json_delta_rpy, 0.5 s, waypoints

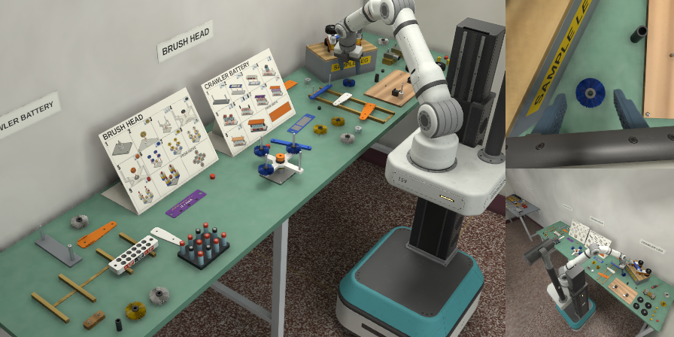R -333 -562 78, -34 -4 -94, -13 99 1, 61. Base. Camera 1761 606 1239, -63 -51 -58, -63 78 0

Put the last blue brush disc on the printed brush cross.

{"arm": {"position": {"x": -2.4, "y": 0.1, "z": -61.6}, "rotation": {"roll": -0.2, "pitch": 0.2, "yaw": 0.2}}, "base": {"forward": -0.1, "left": 0.0, "turn_left": 0.0}}
